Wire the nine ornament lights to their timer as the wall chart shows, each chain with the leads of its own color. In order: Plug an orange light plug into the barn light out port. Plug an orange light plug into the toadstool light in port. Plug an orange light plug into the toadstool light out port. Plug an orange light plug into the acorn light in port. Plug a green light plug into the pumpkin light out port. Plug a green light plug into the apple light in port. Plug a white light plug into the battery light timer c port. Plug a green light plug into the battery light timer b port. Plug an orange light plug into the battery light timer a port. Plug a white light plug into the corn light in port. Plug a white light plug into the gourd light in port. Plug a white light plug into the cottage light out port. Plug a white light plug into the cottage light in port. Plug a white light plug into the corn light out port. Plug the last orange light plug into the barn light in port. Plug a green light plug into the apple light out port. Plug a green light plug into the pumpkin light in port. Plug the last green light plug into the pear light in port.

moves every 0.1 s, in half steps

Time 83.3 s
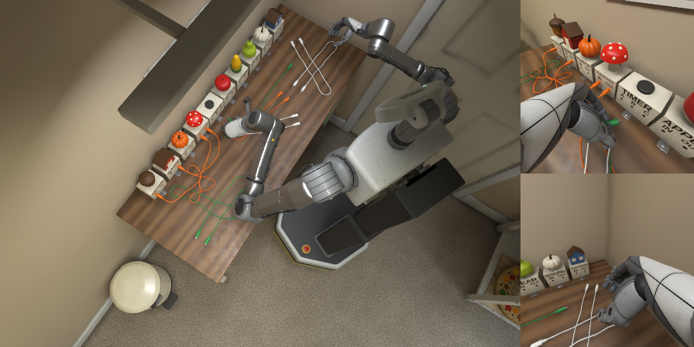C574 R598835497447584487477500597040t514523634i525579635m506579635r489580631e704832443 L487864407493583555584475548000t518461622i519440623m507452567r489453560e510850311

L434506414501472496500t502477489e505496439
L433508417501472496500t502477489e506492441
L433510420503472495500t502477489e504492446
L432510425503472495500t502477489e505494456
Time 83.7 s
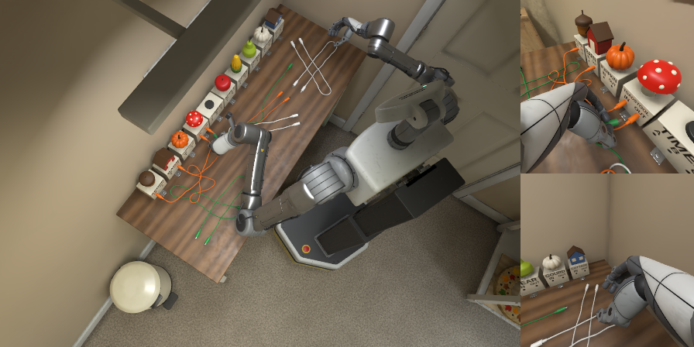C574 R598835497447584488477500597040t514523634i525579635m506579635r489580631e704832443 L475866392486583555574472561000t518461622i519440623m507452567r489453560e511849297

L432510435503472495500t502479490i504519489e505494468
L440512452503472497500t501483492i503516491m500499500e503498487
L450514466503472497500t502480491i504518490e502502502
L461514482502476498500t502478490i504520488
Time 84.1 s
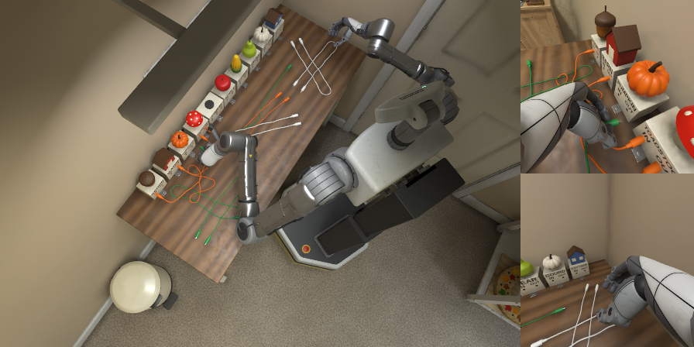C574 R598835497447584488477500597040t514523634i525579635m506579635r489580631e704832443 L460869379478582553557467575000t518461622i520440623m507451567r489453560e512848293

L471510496502484498500t502480491i503518490
L484504501500492500500t501481491i503517490
Lt500487494i502512494
Lt500490496i501509496
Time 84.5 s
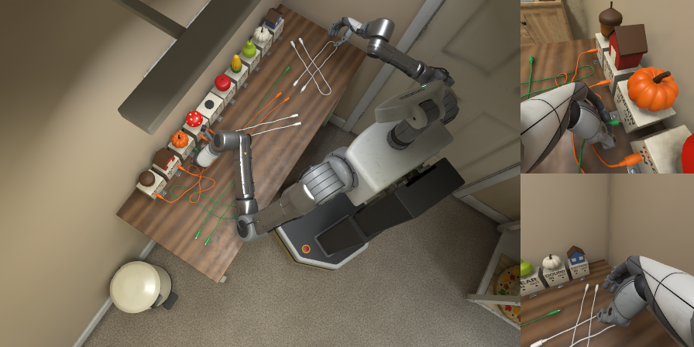C574 R598835497447584488477500597040t514523634i525579635m506579635r489580631e704832443 L456871378474582552551466579000t518461622i520440623m507451567r489453560e512849295

Lt500490496
Lt500489496
Lt500489496i502510495
L502500500t500489496
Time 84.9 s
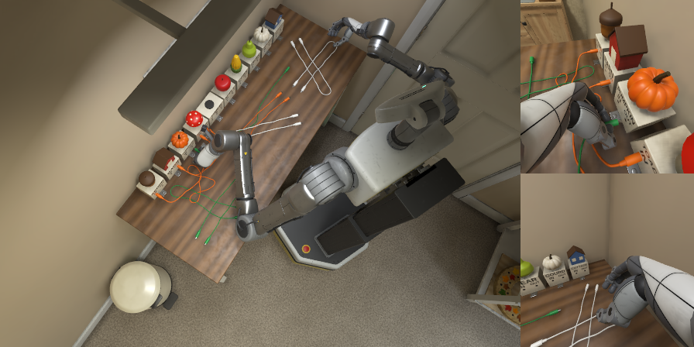C574 R598835497447584488477500597040t514523634i525579635m506579635r489580631e704832443 L456871378474582552551466579000t518461622i519440624m507451567r489453560e512849295

L504500501t500489496
Lt500489496
Lt500489496m500500501
Lt500489496
Lt500489496
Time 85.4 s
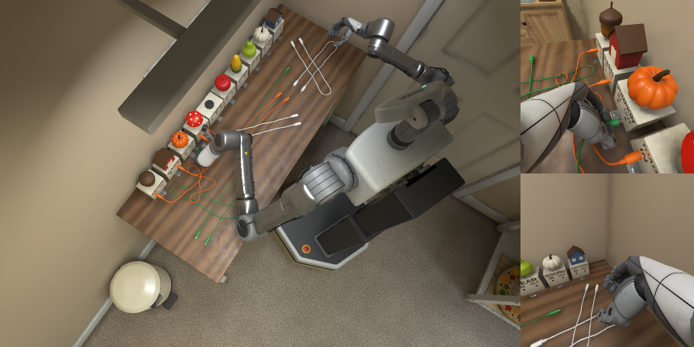C574 R598835497447584488477500597040t514523634i525579635m506579635r489580631e704832443 L456871379474582552551466579000t518461622i519440624m507451568r489453560e512849296

L498498500502496500500t500489496
L497496503502492502500t500489496
L495496505500492502500t500489496
L493498506t500489496
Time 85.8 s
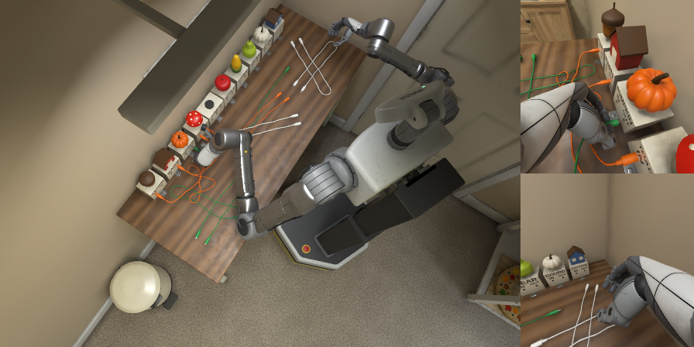C574 R598835497447584488477500597040t514523634i525579635m506579635r489580631e704832443 L455870379472581551548466581000t518461622i519440624m507451568r489453560e512850298

L493498504t500489496
L494498501t500489496
L494498501t500489496
L495498503t500487494i502512493
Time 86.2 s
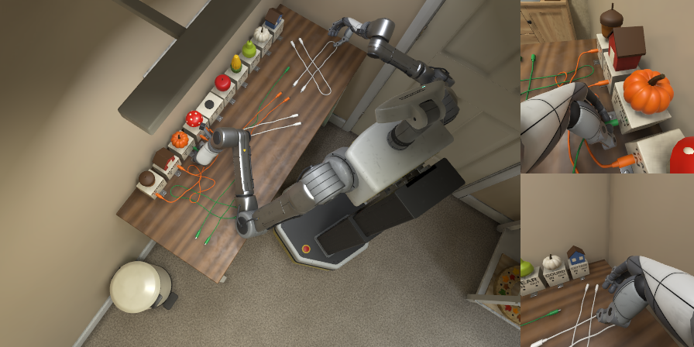C574 R598835497447584488477500597040t514523634i525579635m506579635r489580631e704832443 L454870380471581551548466581000t518461622i519440624m507451568r489453560e512849299

L495498503t501485494i503515492
L493498504t501482492i504516490
L493498504t501480491i504518489
L493500504t501478490i504520488
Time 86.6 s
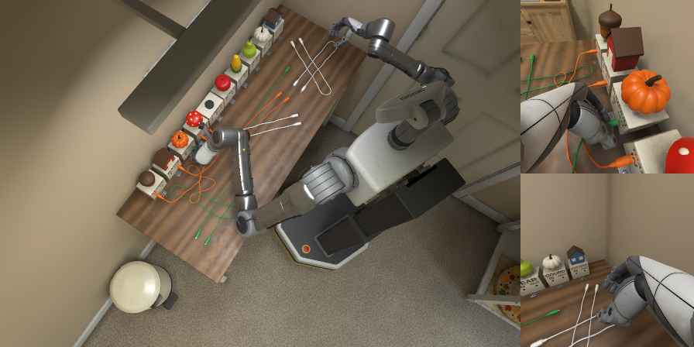C574 R598835497447584488477500597040t514523634i525579635m506579635r489580631e704832443 L453870380471581551548466581000t518461622i519440623m507451568r489453560e511849299

L493500504t501477489i504521487
L493500504t501477489
L491500504t501477489
L491500506t501477489
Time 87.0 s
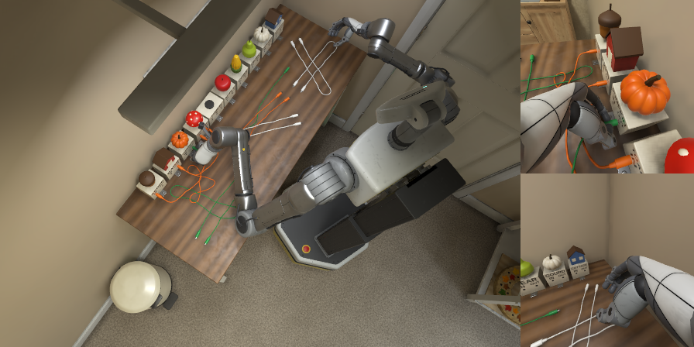C574 R598835497447584488477500597040t514523634i525579635m506579635r489580631e703832443 L453870380471581551548466581000t518461622i520440623m507451568r489453560e511849300

L489498506t501477490
L489498506t501477490
L491500506t501477489
L493498504t501477489
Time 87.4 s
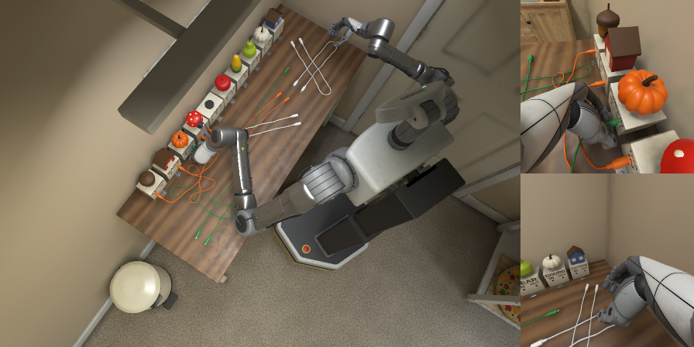C574 R598835497447584488477500597040t514523634i525579635m506579635r489580631e703832443 L452870381472581551548466581000t518461622i520440623m507451568r489453560e511849300

L495498503t501477489
L500498500t501477489
L502498498t501477489
Lt501477489
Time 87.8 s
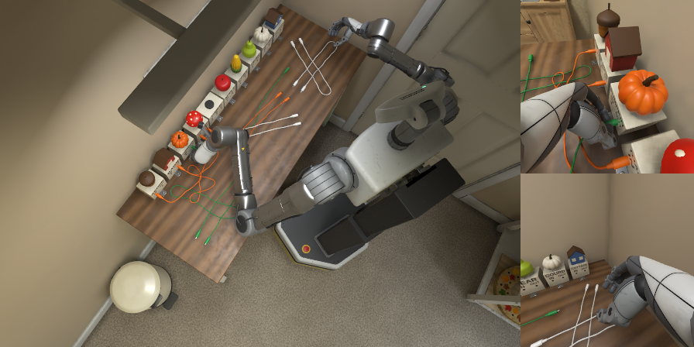C574 R598835497447584488477500597040t514523634i525579635m506579635r489580631e703832443 L452870381471581551548466581000t518461622i520440623m507451568r489453560e511849300

Lt501477489
Lt501477489
Lt501477489
Lt500488495i501511494
Lt500499500i500501500
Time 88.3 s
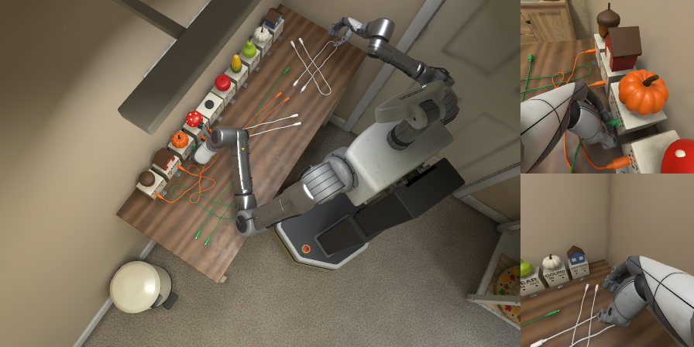C574 R598835497447584488477500597040t514523634i525579635m506579635r489580631e704832443 L452870381471581551548466581000t518461622i520440623m507451568r489453560e511849300

Lt500501500i501500500
Li501499500
Lt500500499
Lt500501500i500499500
Lt500502500i500498500
hold
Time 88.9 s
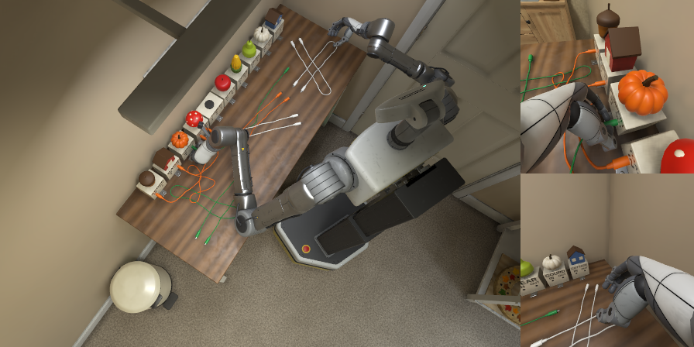C574 R598835497447584488477500597040t514523634i525579635m506579635r489580631e704832443 L452870381471581551548466581004t517464622i520437624m507451568r489453560e511849300

hold
Li499498500m500501505r500502505
L503492497t500499500m500502508e494496499
L505480495i499498500m500502508r500501506e492494500
L516470499500504500500i499499500m500500506r500501506e492496502
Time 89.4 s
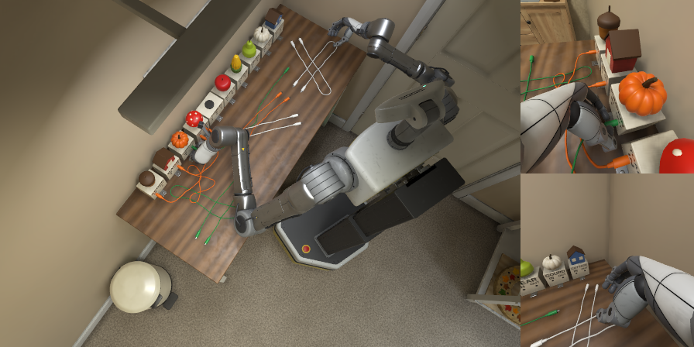C574 R598835497447584488477500597040t514523634i525579635m506579635r489580631e704832443 L453869381471581551548466581004t517464622i519435624m507453576r489455565e510849300

L532466505498510500500m500500504r500501505e494496501
L547468520497518503500r500501504e495498505
L562472538497528505500t500501500e495498513
L571478554495534505500m500500501e493500524
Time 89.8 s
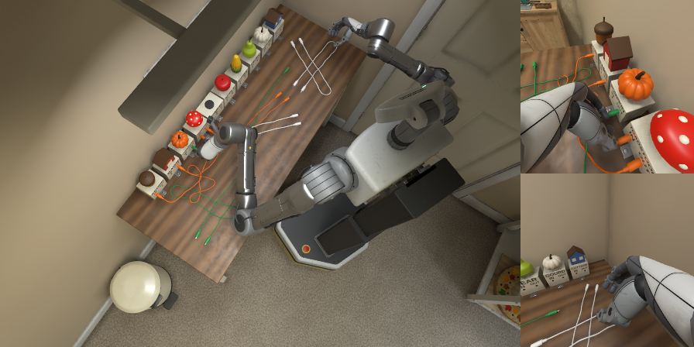C574 R598835497447584488477500597040t514523634i525579635m506579635r489580631e704832443 L462862385476582553559469575004t517464622i518434624m507453579r489456571e509848300

L575482563495536505500e491500535
L577488571495536505500e491502543
L577490573497536505500e492502549
L577492573497536505500e495500550
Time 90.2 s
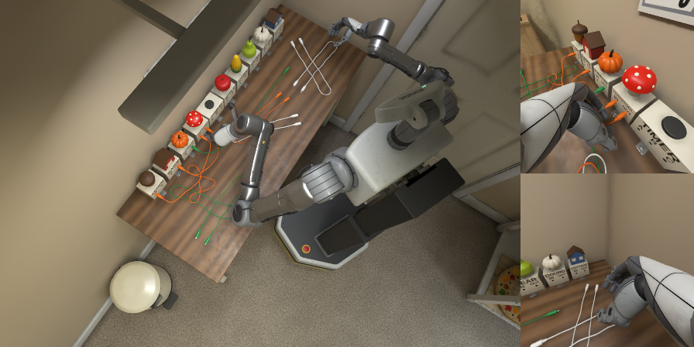C574 R598835497447584488477500597040t514523634i525579635m506579635r489580631e704832443 L478860400486583554577475559005t517465622i518434624m507453580r489456571e507848309

L576494574497536505500e495500552
L574496576499536504500e496498556
L574498578499536504500e498498558
L574498578499536506500e501496559
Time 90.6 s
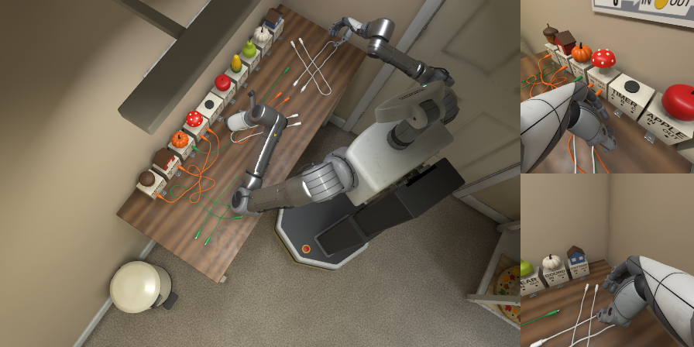C574 R598835497447584488477500597040t514523634i525579635m506579635r489580631e704832443 L494859416497584554590479538005t517465622i518434624m507453580r489456571e507848320

L572500576499536506500e501496559
L572500576501536506500e501494559
L572502578501536506500e503492559
L572504578501536506500e505490558
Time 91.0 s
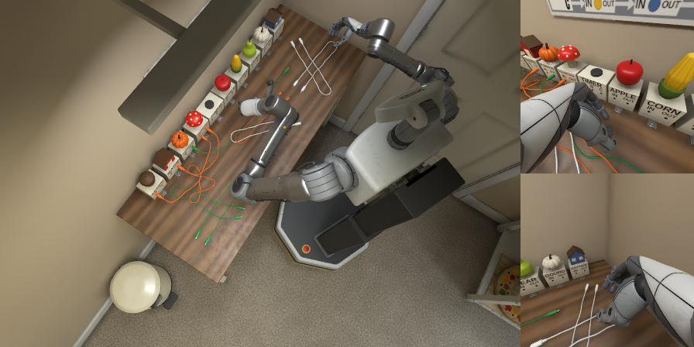C574 R598835497447584488477500597040t514523634i525579635m506579635r489580631e704832443 L510859433506585553598485514005t517465622i518434624m507453580r489456571e507847333

L572506578501536506500e507490558
L571506579503536505500e507490558
L571508579503536505500e509488558
L569510579503536505500e510486557
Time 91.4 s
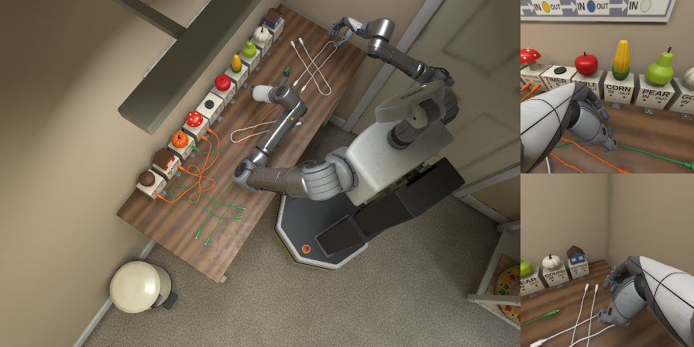C574 R598835497447584488477500597040t514523634i525579635m506579635r489580631e704832443 L525861450515585551599490488005t517465622i518434624m507453580r489456571e508845346

L569510579505536505500e512484555
L568514575505536505500e512484553
L563516572505536505500e511484549
L553518564505536503500e507484539
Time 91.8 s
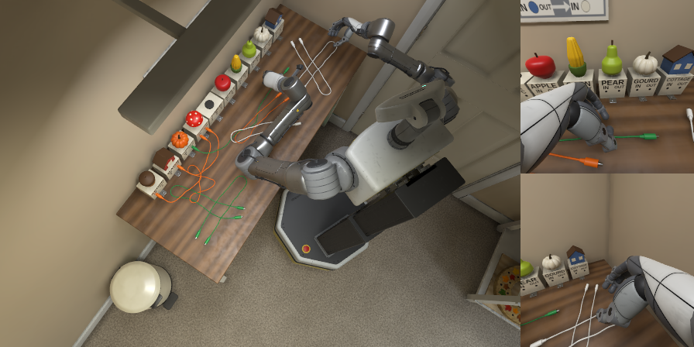C574 R598835497447584488477500597040t514523634i525579635m506579635r489580631e704832443 L540865467523585547593495463005t517465622i518434624m507453580r489456571e511842357

L542520552507536503500e498484527
L530520536507532503500
L517518523507524503500
L508514510504516501500
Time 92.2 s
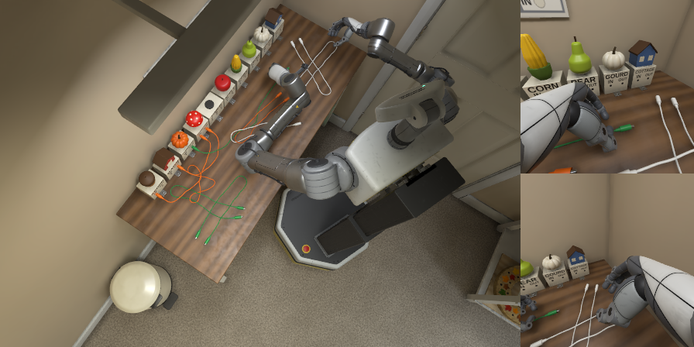C574 R598835497447584488477500597040t514523634i525579635m506579635r489580631e704832443 L547869476531584544582499443005t517465622i518434624m507453580r489456571e510839361

hold
hold
hold
hold
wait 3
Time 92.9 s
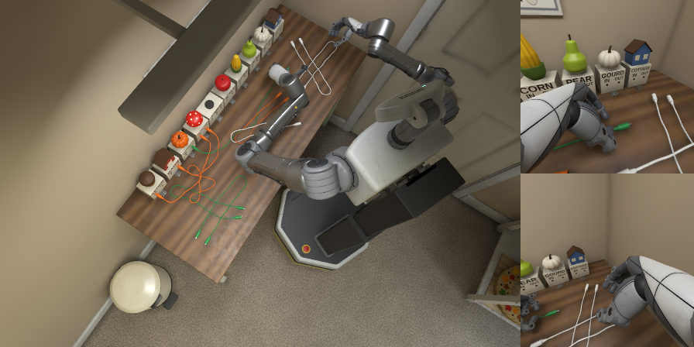C574 R598835497447584488477500597040t514523634i525579635m506579635r489580631e704832443 L547870476532584544580500441005t517465622i518434624m507453580r489456571e510839361

L512512518t499504500i499496500
L526526535
L525532531
L514528517i500499500e520502516
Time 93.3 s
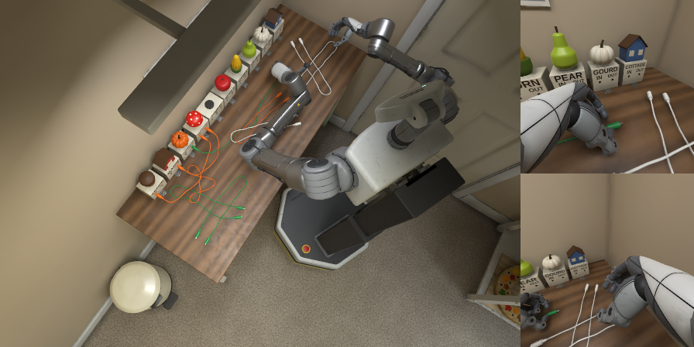C574 R598835497447584488477500597040t514523634i525579635m506579635r489580631e704832443 L551875482532584543580500441010t517468622i518430624m507453580r489456571e515840365

L505522503e510502506
L502514498e507502503
L499508496
hold
